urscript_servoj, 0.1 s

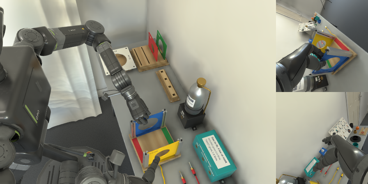R joints 52 72 -35 129 -139 67 -55, 500 -285 470, 67 57 -48, 66 -75 1, 96, tips 15 -12 123, 21 106 124, 4 106 125, -13 107 122, -28 104 102. L joints 57 45 -80 113 45 -42 -9, 446 71 154, 42 4 -91, -22 97 -6, 3, tips 15 -36 124, 24 -54 126, 6 -53 126, -10 -43 56, -22 -40 53. Torso joints 372. Base. Camera 399 -489 1130, 2 59 -80, 100 -4 0
servoj([0.9140, 1.2636, -0.6032, 2.2586, -2.4269, 1.1678, -0.9677]) # right
rq_move(0) # right
set_thumb([0.015, -0.012, 0.123]) # right
set_index([0.021, 0.106, 0.124]) # right
set_middle([0.004, 0.106, 0.125]) # right
set_ring([-0.013, 0.107, 0.122]) # right
set_little([-0.028, 0.104, 0.102]) # right
servoj([0.9912, 0.7776, -1.3972, 1.9656, 0.7783, -0.7405, -0.1642]) # left
rq_move(248) # left
set_thumb([0.015, -0.036, 0.124]) # left
set_index([0.024, -0.054, 0.126]) # left
set_middle([0.006, -0.053, 0.126]) # left
set_ring([-0.010, -0.043, 0.056]) # left
set_little([-0.022, -0.040, 0.053]) # left
set_torso([0.372])
set_base([0.000, 0.000, 0.0000])

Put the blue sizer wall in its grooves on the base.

servoj([0.9998, 0.7860, -1.3886, 1.9961, 0.7808, -0.7645, -0.1506]) # left
rq_move(236) # left
set_thumb([0.015, -0.035, 0.124]) # left
set_index([0.024, -0.057, 0.126]) # left
set_middle([0.006, -0.056, 0.126]) # left
set_ring([-0.011, -0.043, 0.056]) # left
set_little([-0.021, -0.040, 0.053]) # left
set_base([0.000, 0.000, -0.0001])
